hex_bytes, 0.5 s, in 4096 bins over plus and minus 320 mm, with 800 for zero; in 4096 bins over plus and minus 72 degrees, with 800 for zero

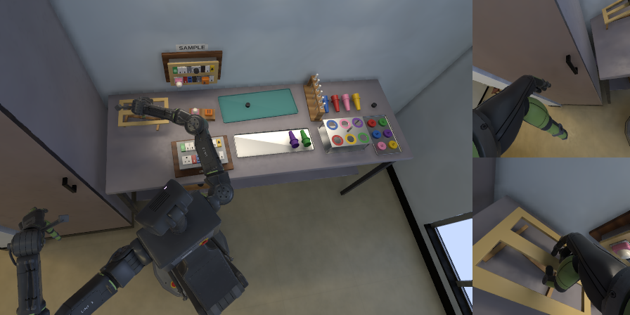R -353 1301 857, 0 100 0, -10 0 99, 13, tips 17 27 107, 18 66 108, 6 45 63, -10 43 56, -22 42 51. L -552 1072 204, 0 100 0, 63 0 -78, 96, tips 15 12 123, 21 -106 124, 4 -106 125, -13 -107 122, -28 -104 102. Base. Camera 1377, 10 90 42, 99 -11 0

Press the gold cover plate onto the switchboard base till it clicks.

66669A7717F87F7371FFF8008008008008008008008008008008008008008008008078007FE800800800000800800800800800800800800800800800800800800800800800800
